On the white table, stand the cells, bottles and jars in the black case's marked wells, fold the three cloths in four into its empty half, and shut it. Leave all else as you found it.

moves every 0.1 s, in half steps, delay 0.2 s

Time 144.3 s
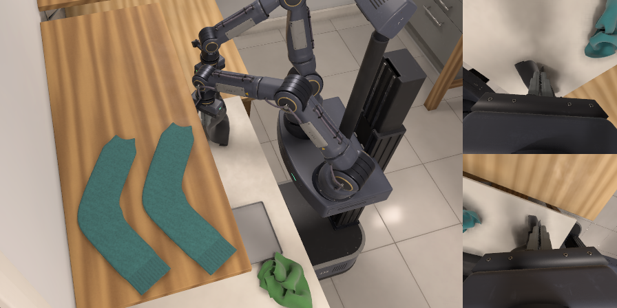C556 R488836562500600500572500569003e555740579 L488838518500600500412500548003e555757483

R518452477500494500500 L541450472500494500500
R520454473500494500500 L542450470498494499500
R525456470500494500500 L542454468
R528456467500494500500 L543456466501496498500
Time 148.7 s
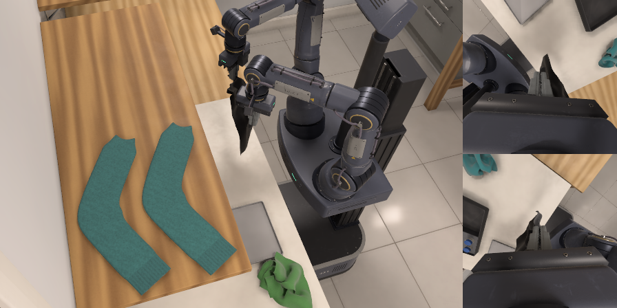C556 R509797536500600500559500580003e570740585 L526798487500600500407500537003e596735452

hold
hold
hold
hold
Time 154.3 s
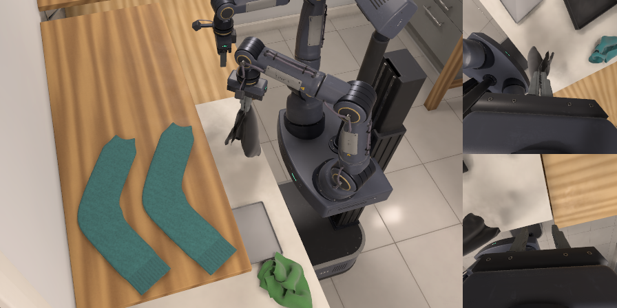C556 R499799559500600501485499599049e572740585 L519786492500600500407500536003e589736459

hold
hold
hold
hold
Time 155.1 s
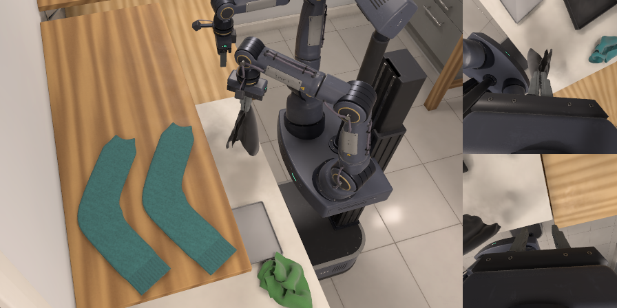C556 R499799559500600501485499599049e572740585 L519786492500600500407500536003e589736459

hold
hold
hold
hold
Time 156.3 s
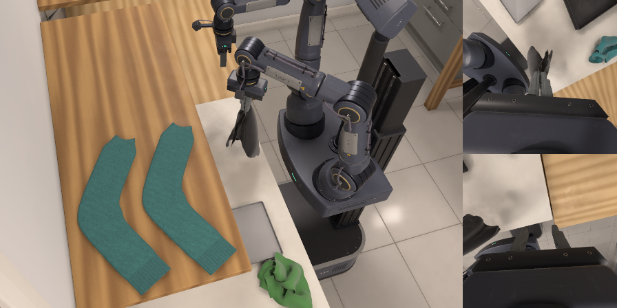C556 R499799559500600501485499599049e572740585 L519786492500600500407500536003e589736459

hold
hold
hold
hold
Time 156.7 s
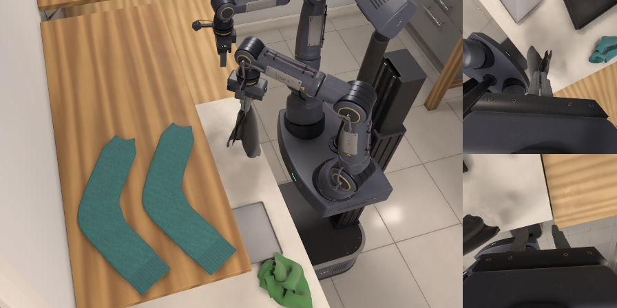C556 R499799559500600501485499599049e572740585 L519786492500600500407500536003e589736459

hold
hold
hold
hold
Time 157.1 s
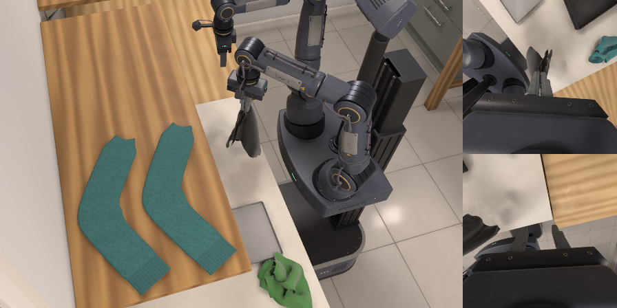C556 R499799559500600501485499599049e572740585 L519786492500600500407500536003e589736459

hold
hold
hold
hold
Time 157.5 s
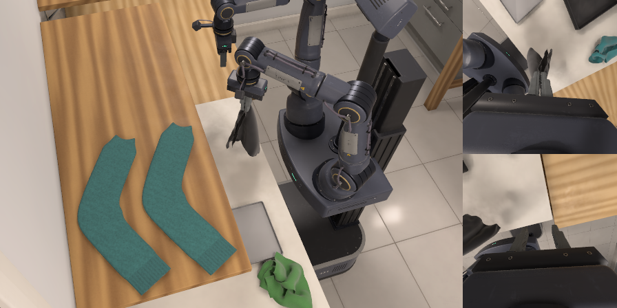C556 R499799559500600501485499599049e572740585 L519786492500600500407500536003e589736459

hold
hold
hold
hold
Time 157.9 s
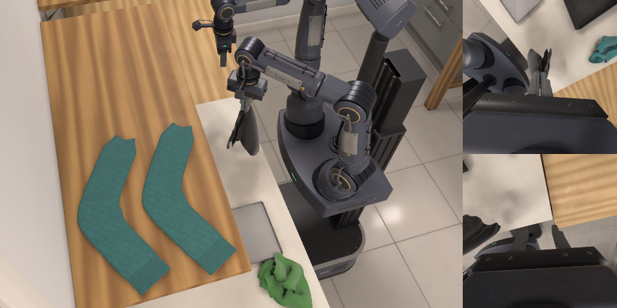C556 R499799559500600501485499599049e572740585 L519786492500600500407500536003e589736459

hold
hold
hold
hold
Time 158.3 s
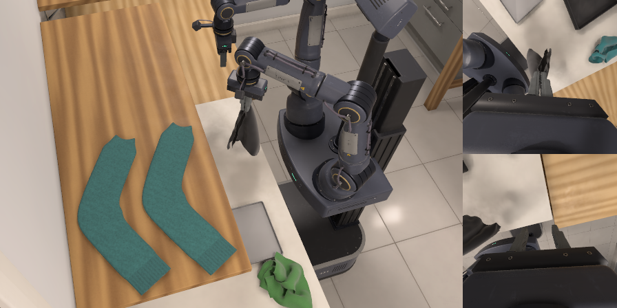C556 R499799559500600501485499599049e572740585 L519786492500600500407500536003e589736459

hold
hold
hold
hold
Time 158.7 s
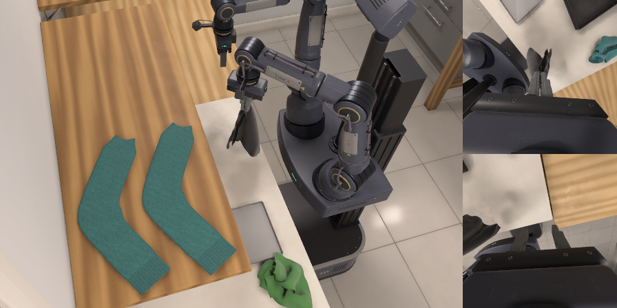C556 R499799559500600501485499599049e572740585 L519786492500600500407500536003e589736459

hold
hold
hold
hold
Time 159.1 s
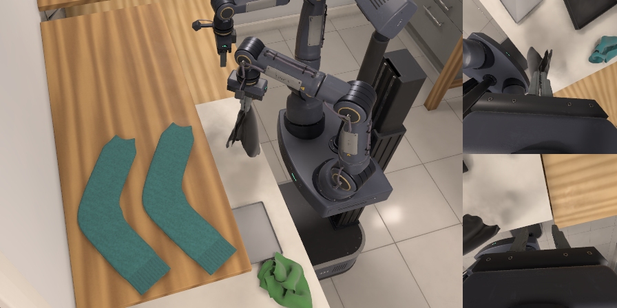C556 R499799559500600501485499599049e572740585 L519786492500600500407500536003e589736459

hold
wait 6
R503502499497496501500 L503498499500504500500
R501504496497490503503 L503498499500510500500
R501504496496486507500 L503498499500516500500
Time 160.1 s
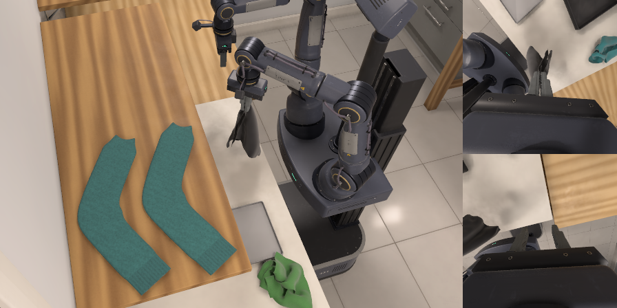C556 R499800559500600500485500599049e573740585 L519786492500600500407500537003e589736459

R502506494495482509500 L503498497500522500500
R503508492495478509500 L505498497500528500500
R501510492492474510500 L504498499500532500500
R501510492492472512500 L503500499500532500500
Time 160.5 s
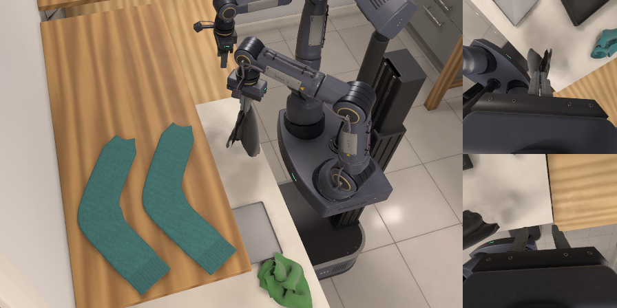C556 R498801558495600497473502596052e575740587 L519786491500600500413500549003e588737458

R501510492492472512500 L503498499500534500500
R501510490492472510500 L503498497500534500500
R501510490492474510503 L503498497502532501500
R501510490492472512500 L503498497502534501500
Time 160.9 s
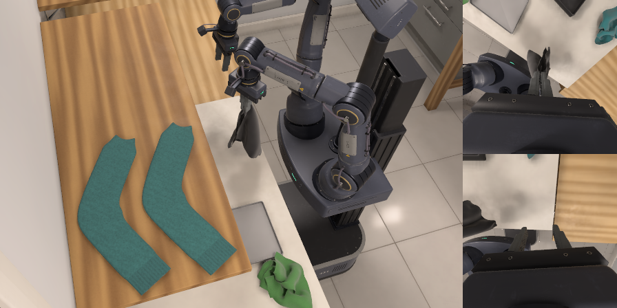C556 R498804557489599489454504589052e579741588 L519785491500600500428501569003e588737457

R501510492492472512505 L503498497500532500500
R501510492492472510500 L503498499500532500500
R501510492492472510500 L503498499500534500500
R503510491492474510500 L503498497500532500500
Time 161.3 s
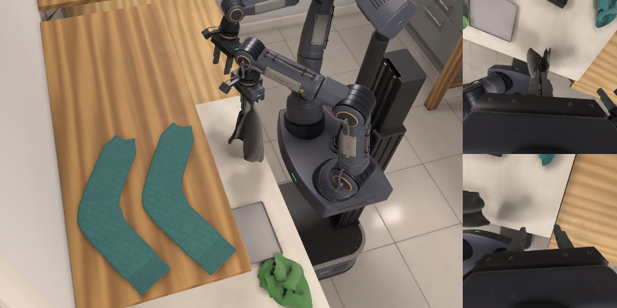C556 R498807555484597480436505577057e581742590 L519785491500600500447500585003e588737455

R503510491492474512500 L504498499500532500500
R503510491492472512500 L503498499500534500500
R503510491492472512503 L503498497500534500500
R502508488492474510500 L503500497500532500500
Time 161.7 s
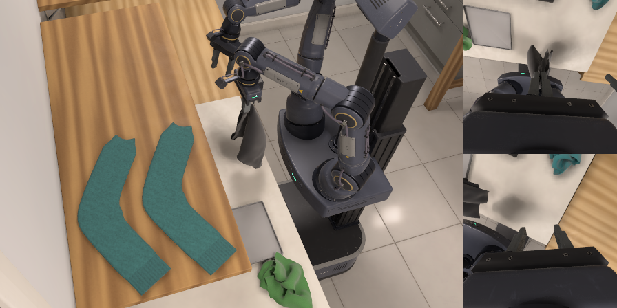C556 R498809553482594471421503562057e583743591 L519785491501600500470500595003e587737454

R504510487492472510500 L503498497502532501500
R506512481487474506500 L503498499502532501500
R508512475482478504500 L503498499500534500500
R511514472482478502500 L503498497500534500500
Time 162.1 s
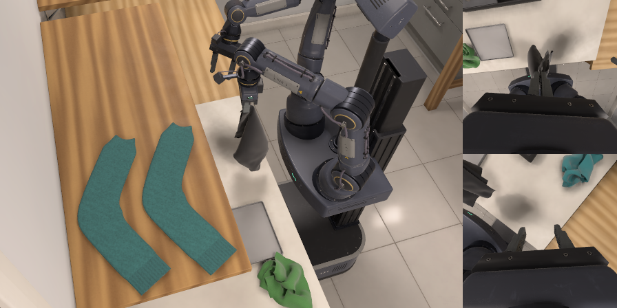C556 R498812550482590461410500544060e583743592 L519785491501600500494500600003e587737453

R512514470482478502500 L503498497500532500500
R512512470480478502500 L503498497499532502500
R512512470481478500500 L503498499499532502500
R512514470481478500500 L504498499500534500500
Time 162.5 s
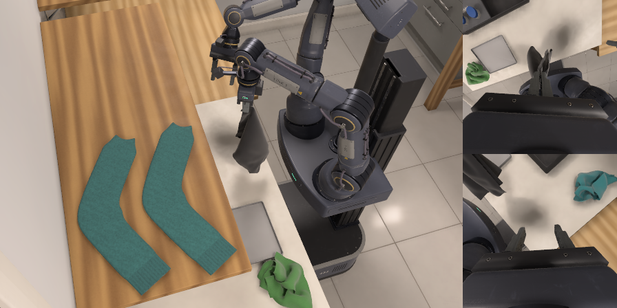C556 R500815544488584447404504528060e580742591 L519785490501600500519500598003e586737452

R512514470480478502500 L503498497500534500500
R514514471480478502500 L503498497500534500500
R514512471480478502500 L503498497500532500500
R514512471480478502500 L503498499500532500500
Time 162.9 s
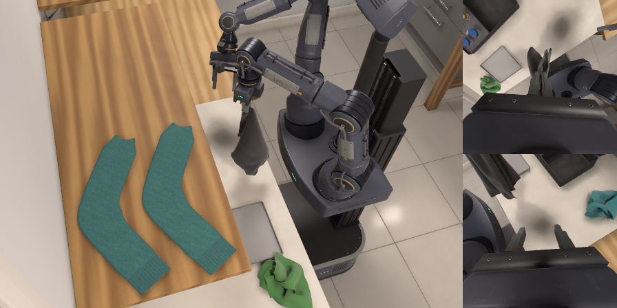C556 R502818538497575434401506511060e572741587 L519785490500600500544500590003e586738451

R514512471480478502500 L503498499500534500500
R513512473480478502500 L503498497500532500500
R513514473480478502500 L505498497500532500500
R513512473481478500500 L505498497500532500500
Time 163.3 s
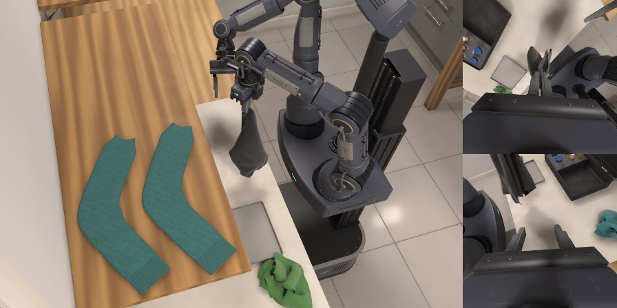C556 R504821532509564424400505493060e562739580 L519785490500600500564500577003e585738450

R515512473481478500500 L504498499500532500500
R512510477483482501500 L503498499500528500500
R511508480487484502500 L503498499500524500500
R509506486489486502500 L503498499500520500500
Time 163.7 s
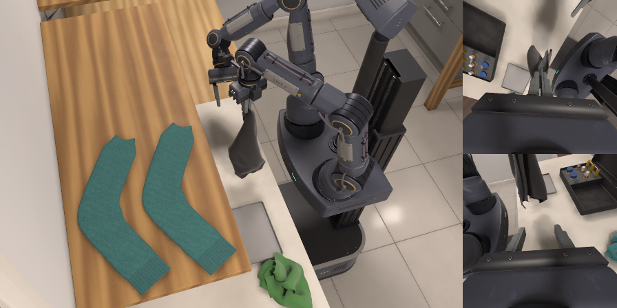C556 R507824526521553418403503477060e551740573 L519785490500600500581500559003e585738449

R508504490493492502500 L503500499500512500500
R504502493496496501500 L503500499500506500500
hold
hold
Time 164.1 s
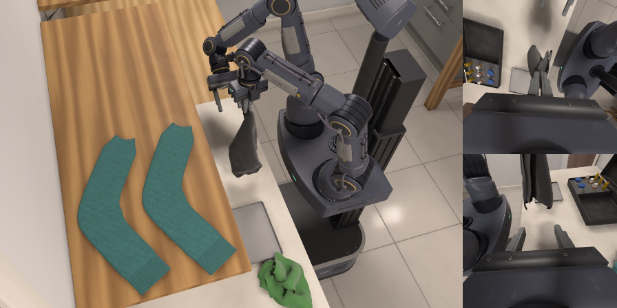C556 R508826523528547416405499468060e546741570 L519785489501600500587500549003e585738449

hold
hold
hold
hold
hold
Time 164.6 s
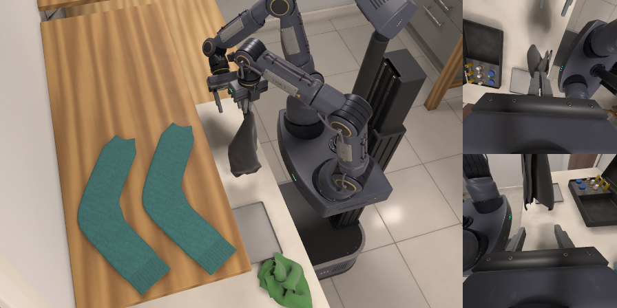C556 R508826523528547416405500468060e546741570 L519785489501600500588500548003e585738449

hold
hold
hold
hold
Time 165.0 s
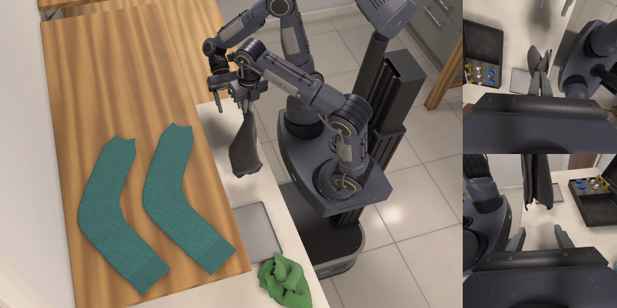C556 R508826523528547416405500468060e546741570 L519785489501600500588500548003e585738449

hold
hold
hold
hold
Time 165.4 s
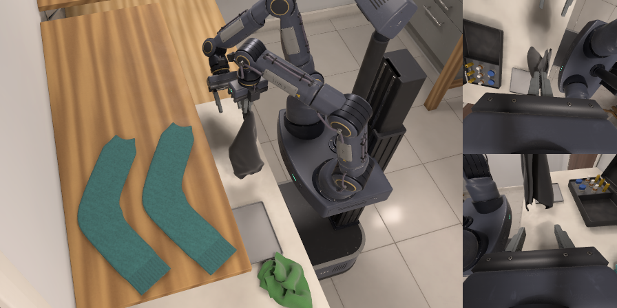C556 R508826523528547416405500468060e546741570 L519785489501600500588500548003e585738449

R508502494496500499497e493500489
R515504488492500497500
R522508480487500496500
R528512474481500494500
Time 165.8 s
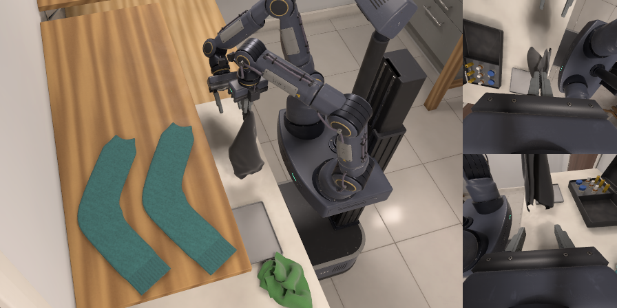C556 R509826522528544415405500468060e544741569 L519785489501600500588500548003e585738449

R532516467477500492486
R536518463473500491478
R537518464473500491500
R537518464473500491494
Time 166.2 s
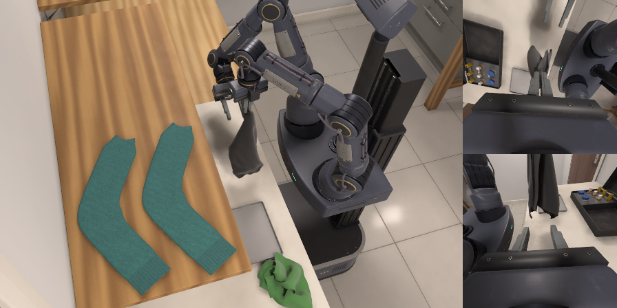C556 R515830516531528409405500468035e536745566 L519785489501600500588500548003e585738449

R534514467475500492500 L504498499
R530512474479500493497
R523510480485500495500
R515506486491500497500
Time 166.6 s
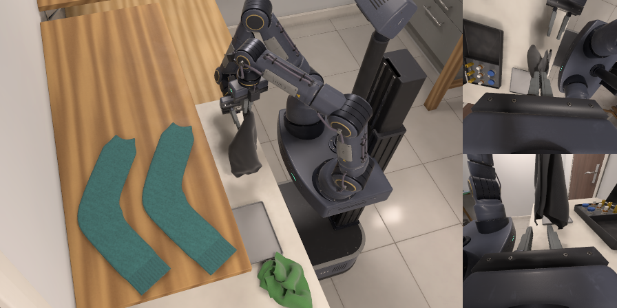C556 R522833509532509406405500468026e524752563 L519785489501600500588500548003e585738448

R509502492494500498500
R505500497
hold
hold
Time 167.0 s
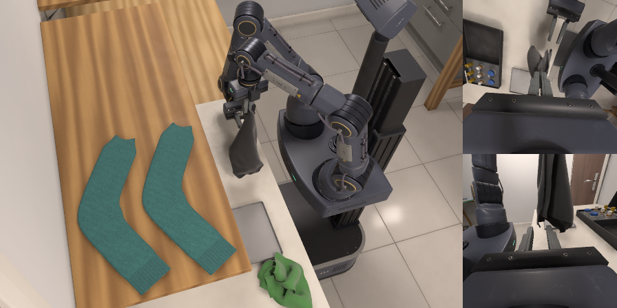C556 R524834507531503405405500468026e520755562 L519785489501600500588500548003e585738448

hold
hold
hold
hold
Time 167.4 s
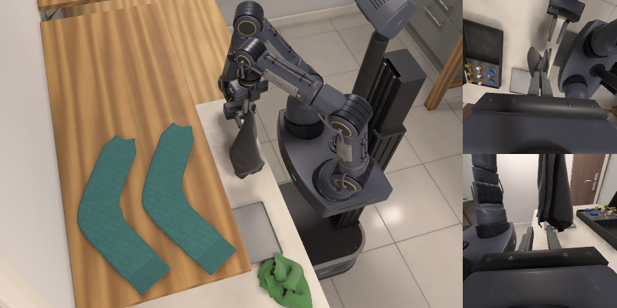C556 R524834507532503405405500468026e520755562 L519785489501600500588500548003e585738448

R504500495
R506502489
R508502482e497502484
R511502479e496502480
R512502470
R513502468
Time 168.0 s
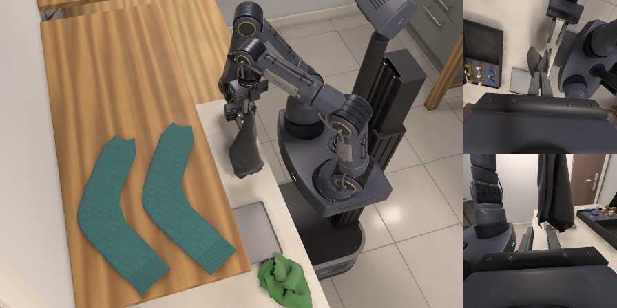C556 R525835504532503405405500468026e519756559 L519785489501600500588500548003e585738449

R512500470
R510498476
R508498482
R506500487
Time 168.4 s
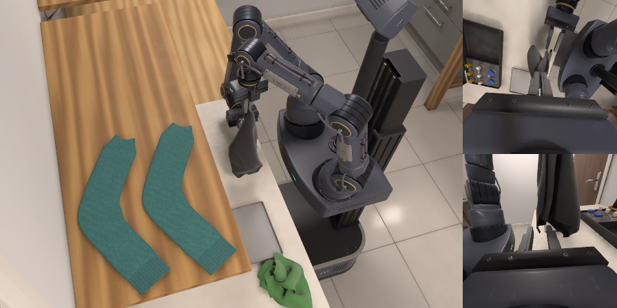C556 R527835498532503405405500468026e519756556 L519785489501600500588500548003e585738449

R504500493
hold
hold
R503498499500500500474
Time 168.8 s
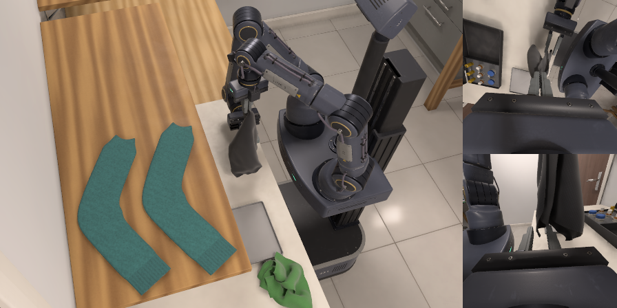C556 R528835495532503405405500468026e519756555 L519785489501600500588500548003e585738448

hold
hold
hold
hold
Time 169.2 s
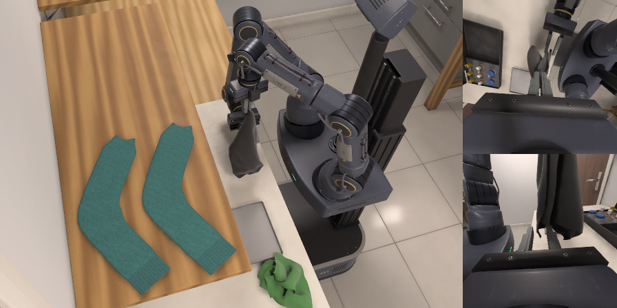C556 R528835495532503405405500468018e519756555 L519785489501600500588500548003e585738448

hold
hold
hold
R501498504504500501500 L503500499500498500500
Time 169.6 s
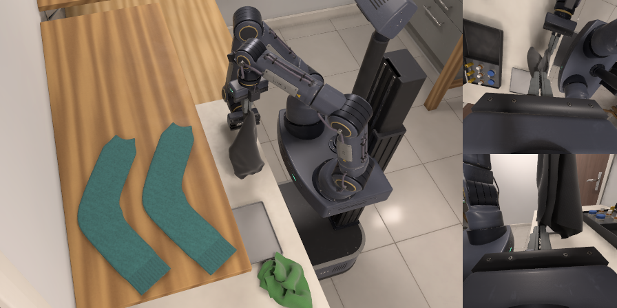C556 R528835495532503405405500468002e519756555 L519785489501600500588500548003e585738448

R500496506506500502500 L503500499500492500500
R499494510508500503500 L504500499500486500500
R497494514511500504500 L505502497500482500500
R497492516515500507500 L506502496499478502500
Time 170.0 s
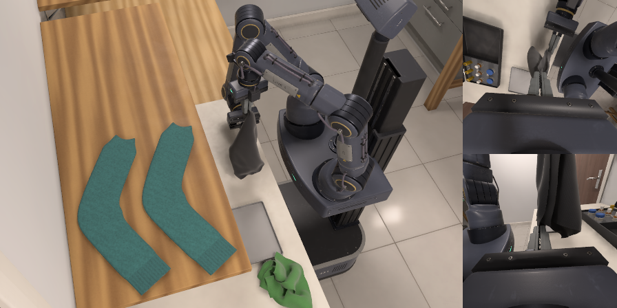C556 R528835497531507405405500468002e522753557 L519785489501600500585499553003e585738449

R494490519516500508500 L506504496499474502500
R492488523519500506500 L506504496500468500500
R492488525519500506500 L506504496500466500500
R492488525519498506500 L506504496502466501500
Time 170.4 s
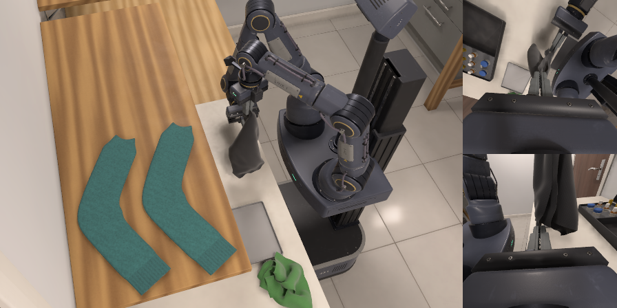C556 R526833501531520407405500469002e532747561 L520786488500600500573500569003e586738448

R492490525521500507500 L506504494502466501500
R493490521519500506500 L506504494500466500500
R494488519517500506500 L508504496500466500500
R494488519515500505500 L508504496500466500500
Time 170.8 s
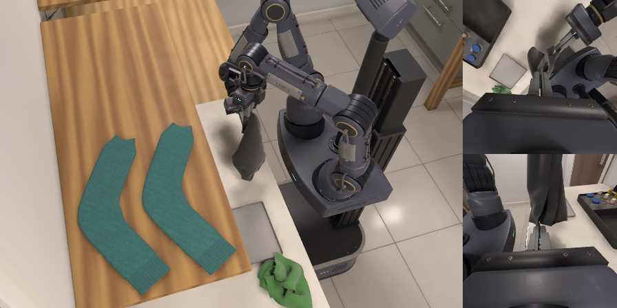C556 R524831506530535411405500468002e543742566 L521787487500600500553500585003e588737448

R494488519515500505500 L506504496500468500500
R493488521517498506500 L506504496500466500500
R494488519517498506500 L506504496500466500500
R494488519515500505500 L508504494500466500500
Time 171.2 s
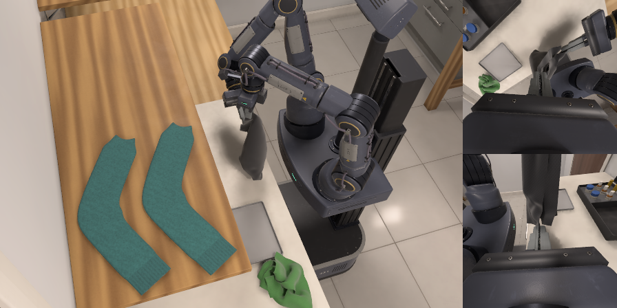C556 R522828510529546416405500468002e552739571 L522788487500600500530500595003e590737448

R493488521515502505500 L508504494500466500500
R493488521515500507500 L508506496500466500500
R493488521516500508500 L506506496500466500500
R494488519517500506500 L506504496500466500500
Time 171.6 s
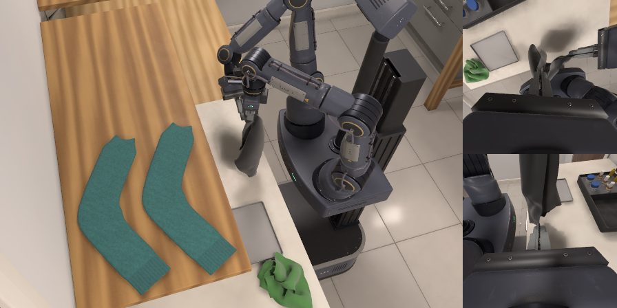C556 R520826515526557422405500468002e559739577 L523789486500600500504500600003e591737448

R494486517515500505500 L508504496500466500500
R495484515515500505500 L508504496500466500500
R496480511515500505500 L506504496500466500500
R496478511517500506500 L506504494500466500500
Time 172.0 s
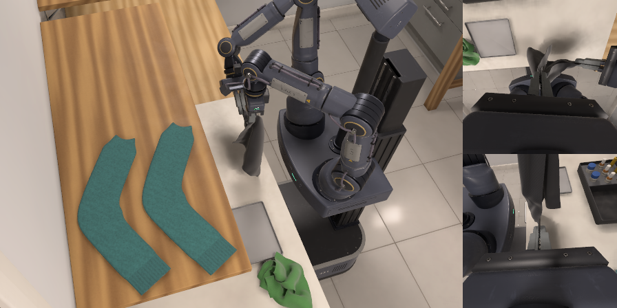C556 R518823519524567429405500468002e565739581 L524791485500600500478500598003e592736448

R494478511517500506500 L506504494500468500500
R494478511515500505500 L508504496500466500500
R497480509515500505500 L507504498500466500500
R497480509515498505500 L506504496500466500500e510498508
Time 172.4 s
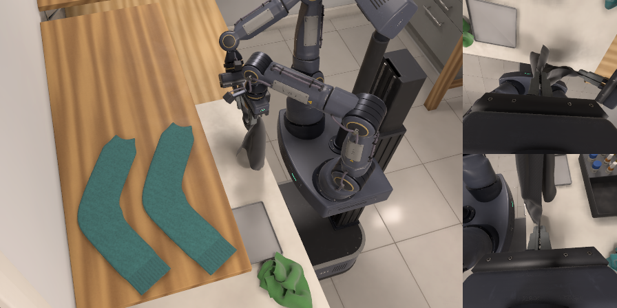C556 R517819522521576438405500468002e569740586 L525792484501600500454500589003e594736448

R496478511515500505500 L506504496500468500500
R494478511515500505500 L508504496500466500500
R496478511515500505500 L506506496499466502500
R495478509517500506500 L506506494499466502500
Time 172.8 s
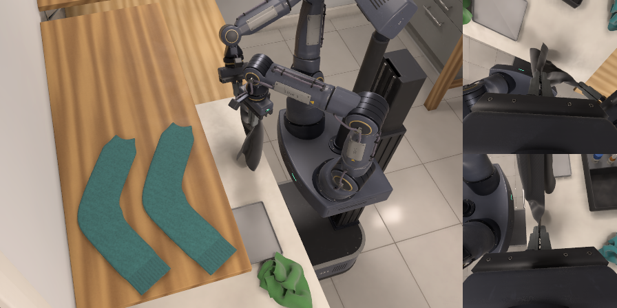C556 R515814524518583447405500468002e572741588 L525793483501600500433500574003e596736449

R497476509517500506500 L506504496500466500500
R496476505516500508500 L506502496500468500500
R497474503517500506500 L506504496500468500500
R499474502519500506500 L506504496500466500500
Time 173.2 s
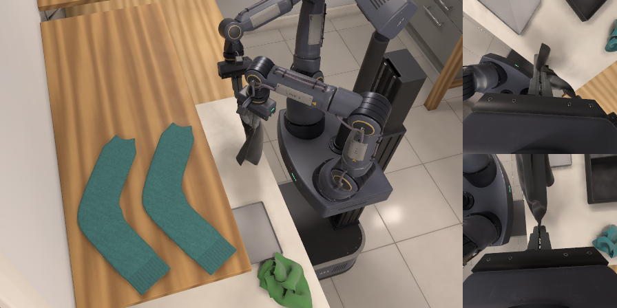C556 R514809526514590458405500468002e572742589 L526794482500600500417500555003e597736448

R500474500519500506500 L506506496500466500500
R500472500519500506500 L506506496500466500500
R498472499519500506500 L506504496500466500500
R498474499517500506500 L506504496500468500500
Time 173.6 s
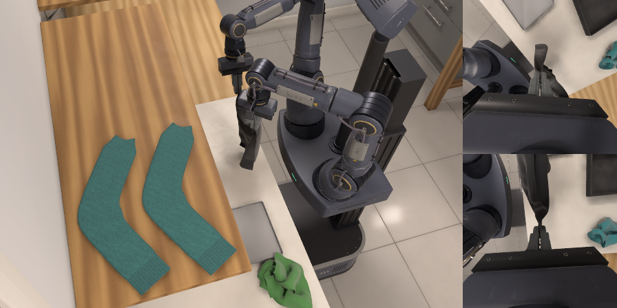C556 R513804526510595471405500468002e571741588 L527796481500600500405500532003e598736448

R500478500515500505500 L506504496500472500500
R500480500513500504500 L505502497500476500500
R500484500509500503500 L505502497500480500500
R502488501508500503500 L504502499500486500500
